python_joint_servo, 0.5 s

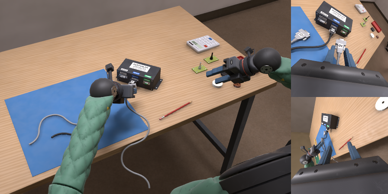R joints 28 38 -39 127 -139 66 76, 694 -64 159, 55 55 -62, -8 -71 -70, 50. L joints 25 45 -30 108 -112 53 -1, 800 235 89, 51 -61 -61, -61 -75 25, 29. Torso joints 719. Camera -109 539 948, 68 -28 -68, -36 -93 2
right.servo_j([0.495, 0.655, -0.676, 2.214, -2.422, 1.154, 1.332])
right.gripper.move(0.050)
left.servo_j([0.435, 0.787, -0.515, 1.879, -1.958, 0.929, -0.023])
left.gripper.move(0.029)
torso.move(0.719)

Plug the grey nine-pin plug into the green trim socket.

right.servo_j([0.493, 0.656, -0.676, 2.216, -2.421, 1.153, 1.332])
left.servo_j([0.503, 0.681, -0.638, 1.800, -2.173, 0.917, -0.104])
left.gripper.move(0.000)
